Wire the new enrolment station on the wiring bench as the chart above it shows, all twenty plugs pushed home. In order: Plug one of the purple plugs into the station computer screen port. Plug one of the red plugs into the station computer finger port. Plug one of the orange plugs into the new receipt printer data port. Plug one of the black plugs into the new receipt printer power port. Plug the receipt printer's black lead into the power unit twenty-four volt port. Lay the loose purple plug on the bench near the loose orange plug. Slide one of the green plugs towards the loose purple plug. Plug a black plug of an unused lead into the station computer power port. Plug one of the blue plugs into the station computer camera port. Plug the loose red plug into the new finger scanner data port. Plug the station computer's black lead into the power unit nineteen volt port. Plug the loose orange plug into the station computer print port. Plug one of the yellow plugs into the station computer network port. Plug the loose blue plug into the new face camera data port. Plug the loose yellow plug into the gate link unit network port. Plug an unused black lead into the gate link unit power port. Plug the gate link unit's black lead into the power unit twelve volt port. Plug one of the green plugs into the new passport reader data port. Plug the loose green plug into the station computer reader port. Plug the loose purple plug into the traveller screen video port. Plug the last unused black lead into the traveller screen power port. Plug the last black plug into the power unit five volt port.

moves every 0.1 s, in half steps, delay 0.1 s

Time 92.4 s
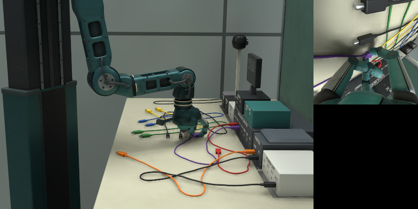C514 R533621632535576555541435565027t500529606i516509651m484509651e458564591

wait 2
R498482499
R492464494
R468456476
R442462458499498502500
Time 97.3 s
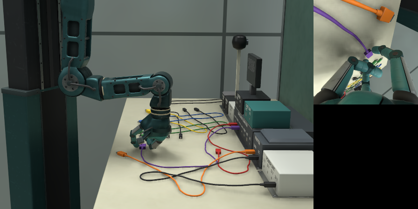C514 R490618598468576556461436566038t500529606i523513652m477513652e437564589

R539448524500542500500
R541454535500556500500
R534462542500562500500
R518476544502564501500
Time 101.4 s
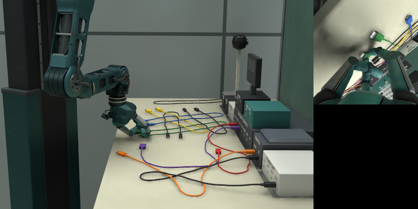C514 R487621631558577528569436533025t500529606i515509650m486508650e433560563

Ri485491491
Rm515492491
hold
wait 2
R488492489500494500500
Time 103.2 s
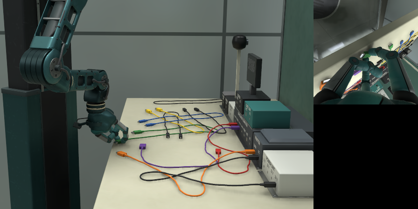C514 R467620613544577547552436556024t500529606i514508650m487508650e425546539

hold
Ri503502499m497502499
Ri507504499m493504499
hold
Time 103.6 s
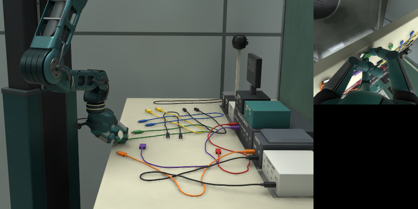C514 R467621613544577547552436557026t500529606i516509650m485508649e425546538

Ri508505499m493504498
Ri502501501m497502501
Ri499499503m500500503
Ri495497502m504498502
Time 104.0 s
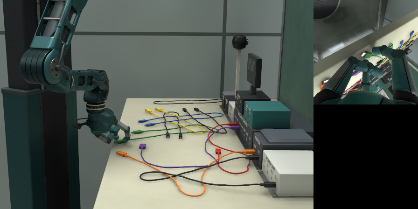C514 R467621613543577547552436557037t500529606i523513649m478512649e425546538

Ri497498502m503498502
Rm502499502
hold
Rm500500501
hold
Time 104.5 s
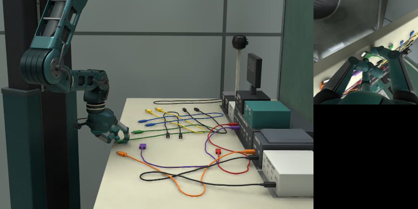C514 R467621613544577547552436557032t500529606i519511652m481511653e425546538

R500498500
R500486500
R500474500
R500460500
R500454500
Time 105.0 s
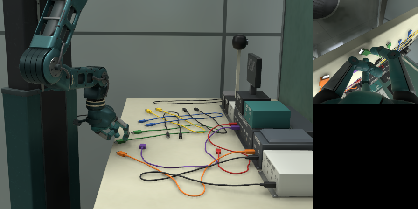C514 R467617613543577547552436557032t500529606i519511652m481511653e425546538

R500454500
R500464500
R502480501
R502492501
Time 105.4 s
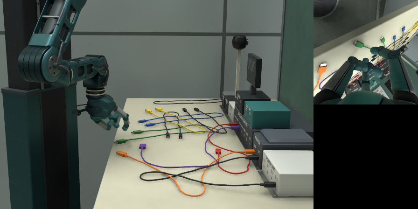C514 R467609613543577547552436557032t500529606i519511652m481511653e424544536

hold
hold
hold
B494500504
B485500511
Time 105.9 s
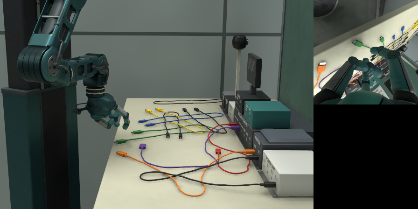C514 R467608613543577547552436557032t500529606i519511652m481511653e424544537

B473500520
B462499528
R492500504 B452499535
B443498540
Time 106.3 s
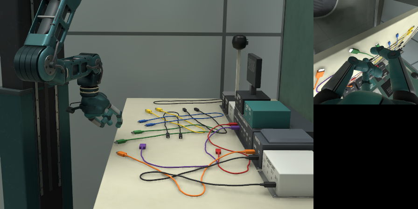C514 R458608620541577549549436559032t500529606i519511652m481511653e418544541

B437498545
B433497549
B430497551
B429496552
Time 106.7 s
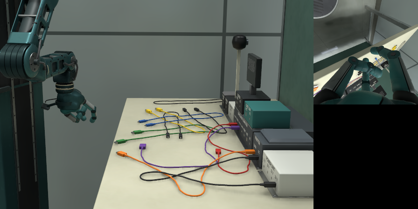C514 R433608635535577554542436565032t500529606i519511652m481511653e405544552

B430497550
B433497548
B438497543
B446498540
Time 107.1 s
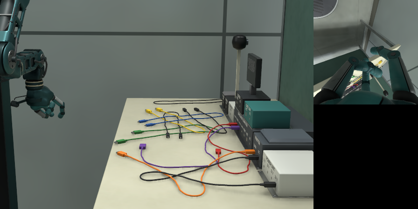C514 R401608648527577558532436570032t500529606i519511652m481511653e386544561

B455498531
B465499525
B475499517
B487499509
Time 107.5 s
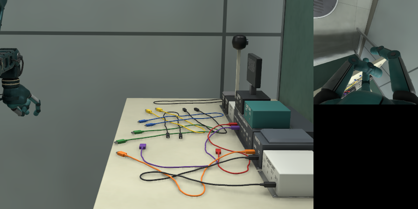C514 R379608654521577560524436573032t500529606i519511652m481511653e373544567

B498499506
B507500510
B515500522
B522500535
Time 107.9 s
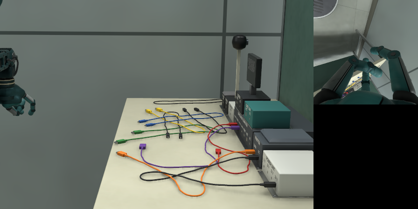C514 R376608655520577561523436573032t500529606i519511652m481511653e372544567

B529501546
B535501556
B541502564
B546503571
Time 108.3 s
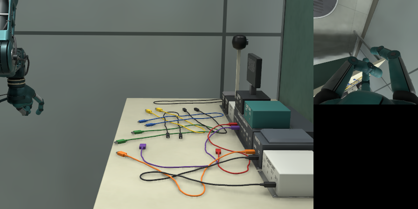C514 R384608657513577563514436575032t500529606i519511652m481511653e389544570

B550503578
B554504582
R501500503 B556505586
B557505588
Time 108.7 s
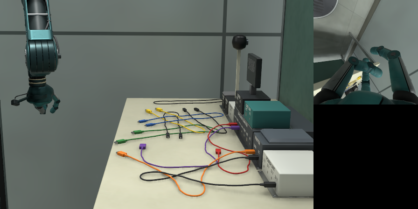C514 R396608663499577564499436577032t500529606i519511652m481511653e419544579

B557505586
B556505584
B554505582
B551504576
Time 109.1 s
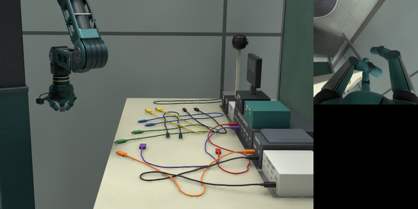C514 R409608674483577562480436574032t500529606i519511652m481511653e452545597

B548504569
B543503562
B537503555
B531502545
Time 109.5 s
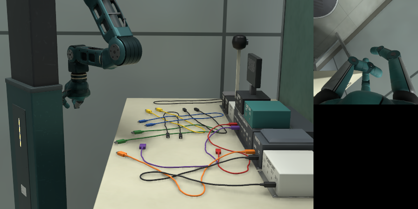C514 R417608685471577557465436568032t500529606i519511652m481511653e475545619

B525502535
B517501523
B510501513
R499500497
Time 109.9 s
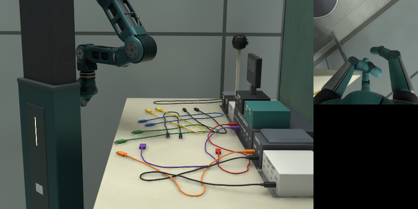C514 R421608692465577553458436564032t500529606i519511652m481511653e485545632

hold
hold
hold
hold
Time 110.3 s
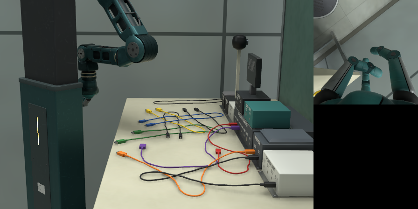C514 R421608692465577553458436564032t500529606i519511652m481511653e486544633

hold
R486504517502500501500 B500500500
R470506537504502505500
R456508564507502507500
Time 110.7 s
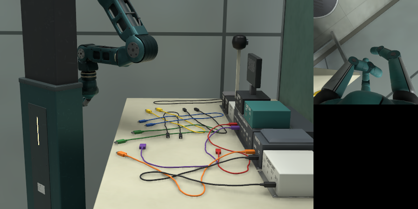C514 R420609693464577554458436564032t500529606i519511652m481511653e485545633

R451508586510504507500
R457506606513504506500
R466500617513504506500
R482496626514504505500
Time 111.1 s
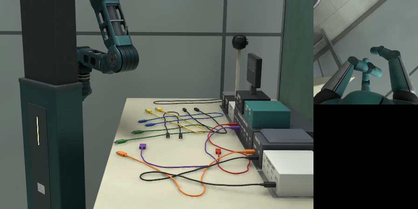C514 R411610710462571559462430560032t500529606i519511652m481511653e467554634

R497492626513504502500
R514490626513504499500
R528488623511504498500
R545486618512504496500
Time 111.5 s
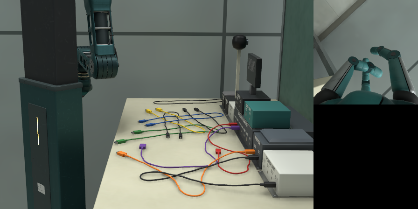C514 R410609736462564566465424554032t500529606i519511652m481511653e451562646

R559486613511506495500
R572486604509506494500
R582486597506506492500
R592488585504506491500
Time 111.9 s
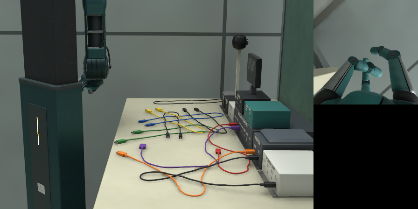C514 R421606759465560572465421550032t500529606i519511652m481511653e443564661

R601490576504506491500
R610492563501506491500
R617492553498506492500
R621494539498506492500
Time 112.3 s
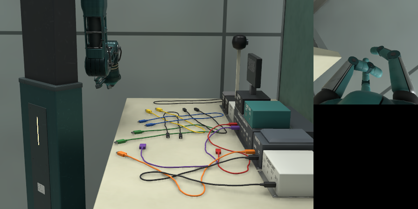C514 R441604775471560574462422549032t500529606i519511652m481511653e443564676

R625498527496506492500
R626500513496506492500
R629502503495504494500
R626506489492504494500
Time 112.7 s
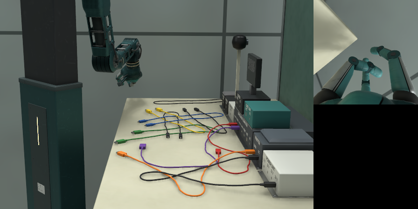C514 R467603782477563574460425552032t500529606i519511652m481511653e450562687

R626506479491506496500
R623508465489506498500
R620510456489504498500
R615512445488504499500
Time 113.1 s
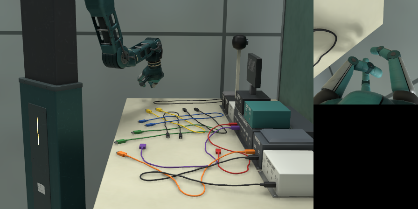C514 R493605778480568570460429557032t500529606i519511652m481511653e460558693

R612512436490504500500
R604512426491504503500
R597514418489504505500
R590514411489504505500
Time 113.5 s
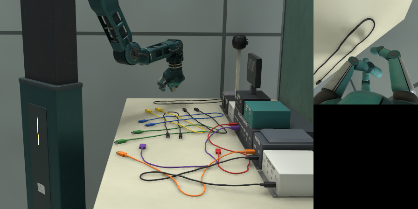C514 R515607765480572566462432563032t500529606i519511652m481511653e471555693

R583512407489504505500
R571510406491504506500
R561508411493504507500
R546508422494502508500
